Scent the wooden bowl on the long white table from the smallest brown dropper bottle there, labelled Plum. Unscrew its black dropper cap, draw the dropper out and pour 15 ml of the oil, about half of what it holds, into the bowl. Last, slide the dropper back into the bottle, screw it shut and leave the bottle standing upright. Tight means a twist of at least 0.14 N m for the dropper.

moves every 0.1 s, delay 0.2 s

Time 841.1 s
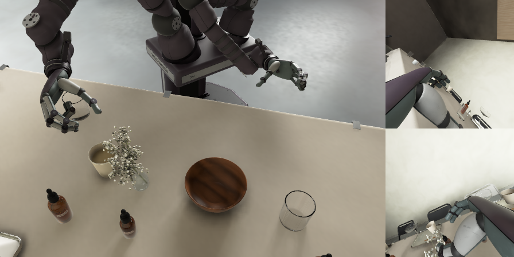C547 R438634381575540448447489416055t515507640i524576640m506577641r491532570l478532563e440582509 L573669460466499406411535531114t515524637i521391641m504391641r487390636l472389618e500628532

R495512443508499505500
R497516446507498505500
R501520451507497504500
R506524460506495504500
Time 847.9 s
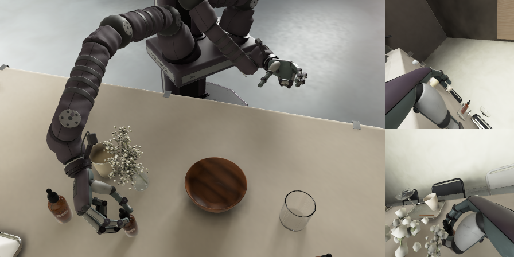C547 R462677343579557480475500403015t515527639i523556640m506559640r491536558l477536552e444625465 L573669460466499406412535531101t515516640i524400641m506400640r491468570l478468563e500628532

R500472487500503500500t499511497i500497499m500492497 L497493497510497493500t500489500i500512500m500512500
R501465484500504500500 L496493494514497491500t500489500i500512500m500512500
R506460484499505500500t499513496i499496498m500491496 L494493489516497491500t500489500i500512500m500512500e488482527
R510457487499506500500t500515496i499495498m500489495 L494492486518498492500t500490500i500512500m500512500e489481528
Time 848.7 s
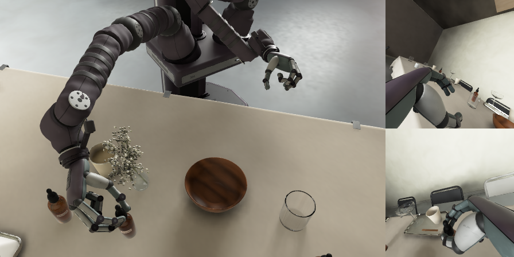C547 R464659335578557474468500405015t514528639i523556639m506560640r491536558l477536552e452625462 L571667454472530409416538538047t515490640i524428641m506428641r491468570l478468562e494618545

R537477525499484501500t501518495 L494493481519502494500t500498500i500501500m500501500r501500500l500501500
R541479532499480501500t501517495i499495498m499487494 L495493483519503493500t500498500r500500501
R542481536499478501500t501515496i499496499m499488495 L497493485518503493500l500500501
R544482538500477501500t501514496 L498493486518504492500
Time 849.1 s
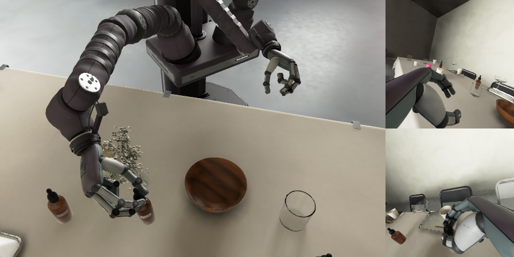C547 R476648340580558484481500402014t514528639i524555640m507560640r491536558l477536552e455619464 L568666446474554420419533549037t515485640i523433640m506433640r492468569l478469562e496609551

R544483538500477501500m500489495 L500493488517504492500e523473506
R545483538500477501500t501513496i499496498 L501493490517505491500e526473505
R545482537499477501500t501513497 L501494492517506491500
R545483538499477501500i499497499m499490496 L502494493516506490500
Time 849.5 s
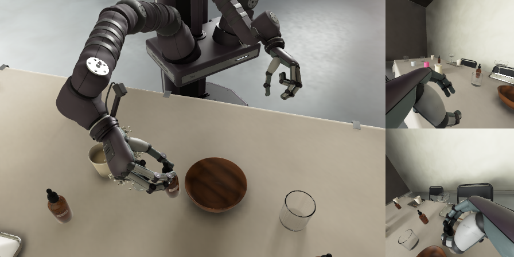C547 R489643352581559503504499400015t514528639i524556640m506560640r491536558l477536552e456613467 L568665443476570433424529558040t515486640i524431641m506431640r491468570l478468562e503598554

R545484538499477502500i499496499m499489496 L503494494516507490500
R544487539500478502500t501514496 L503495495516508490500
R542492540500479501500 L502495497515509490500
R540499541500481501500 L502495498515510490500
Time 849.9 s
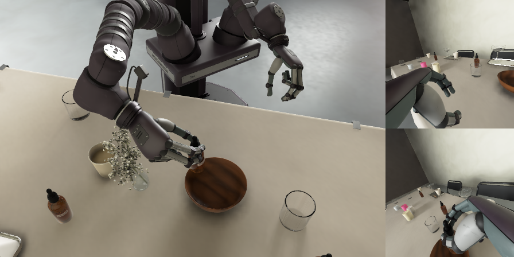C547 R506637368575560526534499406015t514528639i523556640m506559641r491536558l477536552e459610468 L569665440481586452432524570040t515486640i524431641m506431640r491468570l478468562e514589556

R538508543500483501500t500512497i500496498m500490495 L500496498514511491500
R536515545500485501500 L500495497513512491500
R535521547500486501500 L498494498511513492500
R533524547500487500500i499498499 L497493498511514492500
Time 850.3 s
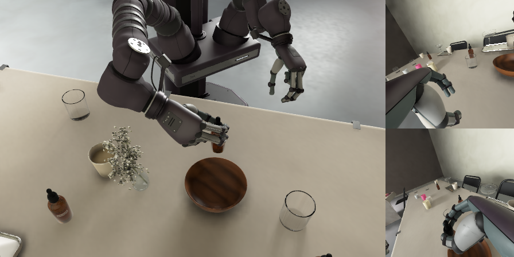C547 R519638383567561542553499415015t515528639i524555640m506559641r491536558l477536552e461606471 L569665440487595471443517581040t515486640i524431641m506431640r491468570l478468562e534579559

R533525547500488500500 L495493499510515493500
R533526547500488500500i499497499 L493492499509515493500
R533526548499489501500t501513497m499489495 L489492499508517494500
R532527548499490501500t501514496i499496499 L487492499508517495500
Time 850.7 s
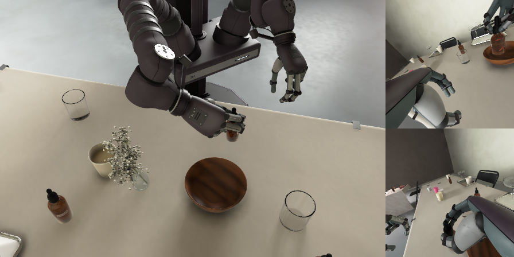C547 R530647399560561551566499425015t515527639i524556640m506559641r491536558l477536552e460599476 L569663440492599486459510591040t515486640i524431641m506431640r491468570l478468562e558575559

R532526548499492501500 L486491499507518496500
R532526548500492501500 L485490500506519497500
R532525548500493501500 L485487500504520498500
R532526547500493501500 L485484500503520498500
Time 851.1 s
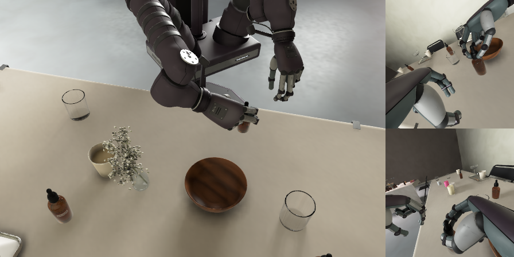C547 R541657416553562557574499432015t515528639i523556640m506559640r491536558l477536552e460595480 L565660439497600496478503598040t515486640i524431641m506431640r491468570l478468562e568577557

R529527543500494500500t500513497 L485481500502520498500
R525527537500495500500 L485479500501520498500
R520527529500496500500 L487483500500518499500
R514524521 L489488501499515500500
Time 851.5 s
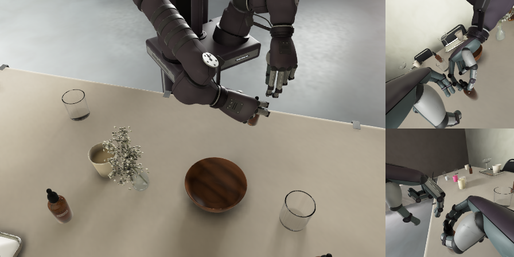C547 R551666432548563562579500439015t515528639i523556640m506559640r491536558l477536552e461593482 L560655439499600500502500600040t515486640i524431641m506431640r491468570l478468562e574578555

R508521513 L491496501499511500500
R504516507t499512497i500497499 L494501501500508500500
R501510503 L497505501
R500506501 L499505501
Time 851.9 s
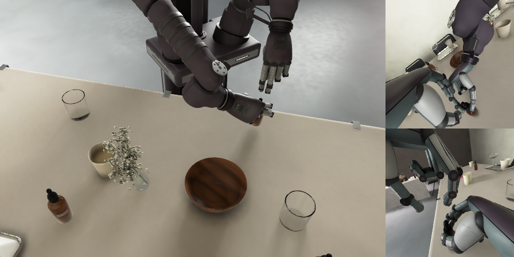C547 R555674438546563563581500441015t515528639i523556640m506559640r491536558l477536552e462594480 L556651439500600500518500598040t515486640i524431641m506431640r491468570l478468562e577579554

R500502501 L500503502
Rt500509498i499498499m500493497
Rt500503499i500499500m500497499
Rt500499500i500501500m500501500
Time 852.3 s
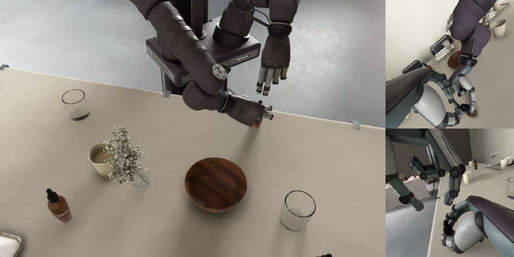C547 R555677439546563563581500441015t515527639i524556640m506559640r491536558l477536552e463595479 L555653439500600500522500598040t515486640i524431641m506431640r491468570l478468562e578580553

Rt499497500i500503500m500503500
Rt499496500i500505500m500505500
Rt499483500i500517500m500516500r500498505l501498504
Rt500480500i500520500m500517500r500498506l500498505
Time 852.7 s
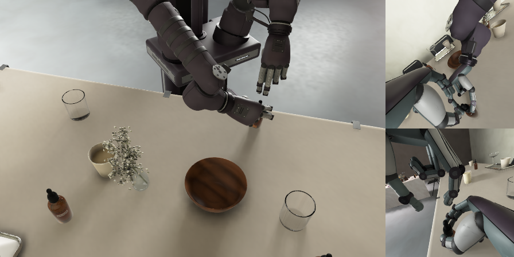C547 R555677439546563563581500441020t515524639i524558640m506562641r491536558l477536552e463595479 L555653439500600500522500598040t515486640i524431641m506431640r491468570l478468562e578580554

Rr500498506l500498505
Rt501494500r500498506l500499505
Rr500498506l501498505
Rl501498504
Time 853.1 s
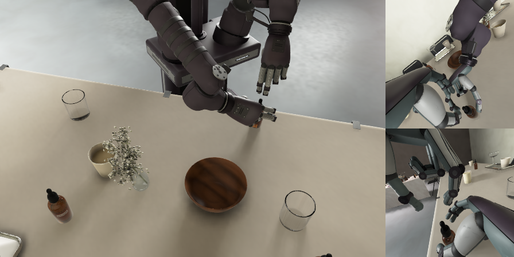C547 R555677439546563563581500441059t515505639i524578640m506579641r491534564l477534557e463596479 L555653439500600500522500598040t515486640i524431641m506431640r491468570l478468562e578580554

hold
Rr500500501
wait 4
R500500501 L501499502
L501498502
hold
R500499501
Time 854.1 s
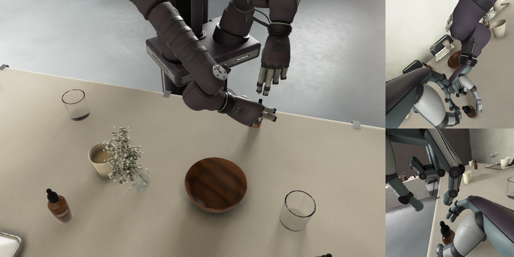C547 R555677439546563563581500441060t515504640i524579640m506580641r491532570l478531562e463595479 L555653439500600500522500598040t515486640i524431641m506431640r491468570l478468562e578580554

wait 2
R500500501501499499500t500503500i500499500m500498500
R500502501502499499500t500507500i500497500m500496499r500501497l500501498 L500500502
R500506500504500497500t500503500i500499500m500499500r500500499l499500500 L500502502
R500509500505500495500t500498500r500500501l500500501 L500504502
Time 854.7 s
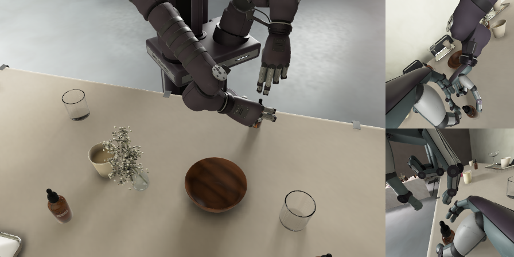C547 R555677439546562563581500441058t515506640i524579640m506578641r491532570l478531562e463596479 L555653439500600500522500598040t515486640i524431641m506431640r491468570l478468562e578580554

R500512500508500494500i500501500 L500508502
R499515500509500493500 L500512502
R500516500510500492500 L501516503
R499517500510500492500 L501518503
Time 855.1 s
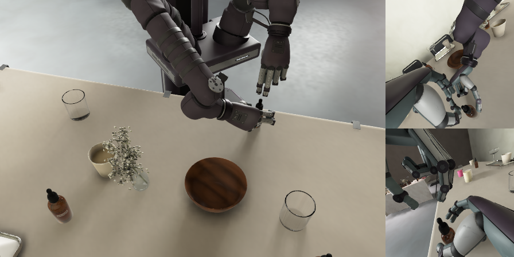C547 R555680438549555568581500441057t515506640i524578640m506578641r491533570l478532562e462600475 L555655439500600500522500598040t515486640i524431641m506431640r491468570l478468562e578580554

R500515500510500493500 L501518503
R500513500509500494500t500505500i500495500m501495500 L501517503
R500509500506500495500 L500513503
R500506500504500497500i500495500m500495500 L500509502500502500500
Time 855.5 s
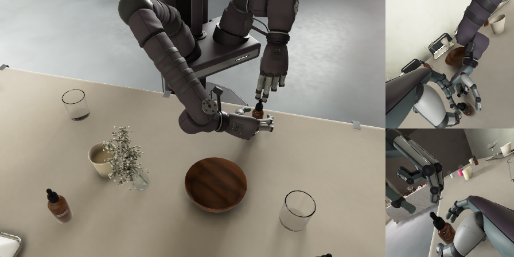C547 R555686438553542574581500441057t515506640i524578640m506578641r491533570l478532563e461609469 L556662440500600500522500598040t515486640i524431641m506431640r491468570l478468562e578580553

R500503501502500498500i500496500m500495500 L500505502500508500500
Rt500501500i500496500m500495500 L501502501500516500500
Rt500502500i500496500m500495500 L501500501500529500500
Rt500503500i500496500m500495500 L501499501500541500500
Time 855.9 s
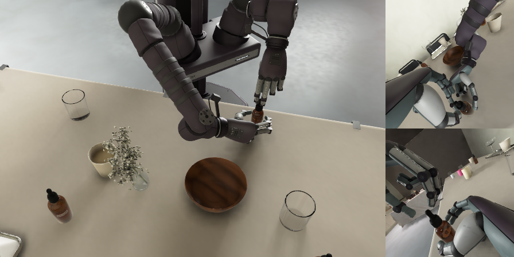C547 R555688438555536576581500442045t515511640i524571640m506570641r491533570l478532563e460613466 L555665440500600500527500596040t515486640i524431641m506431640r491468570l478468562e579581552

Rt500503500i500496500m500495500 L501498501500552501500
Rt499504500i500496500m500495500 L500498501500558501500
Rt499505500i500496500m500495500 L500497501500561502500
Rt500505500i500496500m500499500 L501498502500561502500
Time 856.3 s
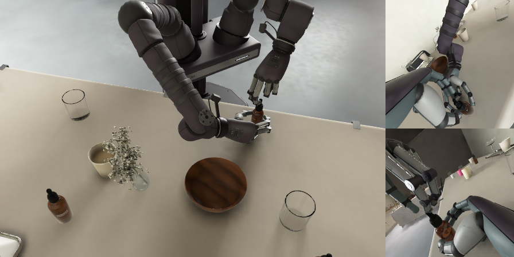C547 R555688438555536576581500441036t515514640i524566640m506564641r491533570l478532563e460614466 L555665440501600501569499573040t515486640i524431641m506431640r491468570l478468562e592589546

Rt500500499i500496501 L501498502500562501500
R500499501t500502499i500499500m500498499 L501499502500561501500
R500500501t501516497i499494497m499491496r500500498l500500498 L500500502501555500500
R500501501t502529494i498489495m499486494r500500496l500500497 L501501502501546500500
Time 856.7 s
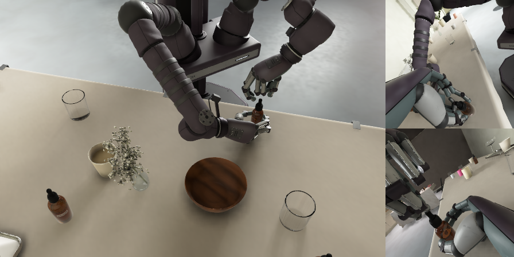C547 R555688438555536576581500441033t515515639i524562641m507563641r491533570l478532563e460614466 L555664440500600499600500509040t515486640i524431641m506431640r491468570l478468562e599607532

R500501501t503536490i497485494m499483492l500500497 L500501502501531499500
R500501501r500500496l500500497
Rt502534490i498484494m499483493r500501496l500501497 L500500502501506499500
Rl500501497
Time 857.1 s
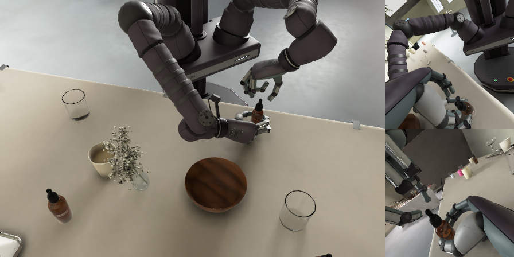C547 R555688438555535576581500442029t516518639i523561640m506561640r491533566l478532559e460614466 L556665440499600499591500459040t515486640i524431641m506431640r491468570l478468562e586620518

Rr500501497l500501497
Rt502535489m500482492r500501497l500501497 Lt500497500i500503500m500502500
Rt502538487i497482493m500481491r500501497l500501497 L500501502t500494499i500503499m500502499
Rt502539487r500501497l499501498 L501503502t500498500i500502500m500501500
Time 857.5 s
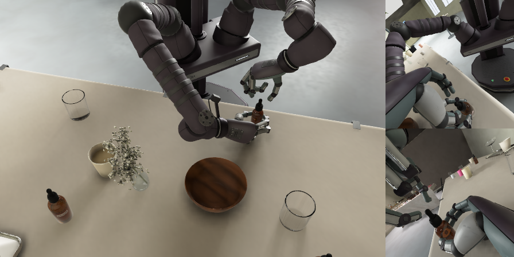C547 R555688438555535576581500442029t516518639i524561640m506561640r491534561l478533555e460614466 L556665440500600500590500457040t515486640i524431641m506431641r491468570l478468562e583621516

Rr500501498l499501499 L501508502t500495499i500503499m500503499r500500499
R500501501r500502498l499502499 L501512501t500501500i500500501m500500501r500501500
L500516501t500496500i500502500m500502500r500500499
R501502501 L500519501t500501500i500500501m500501500r500500501
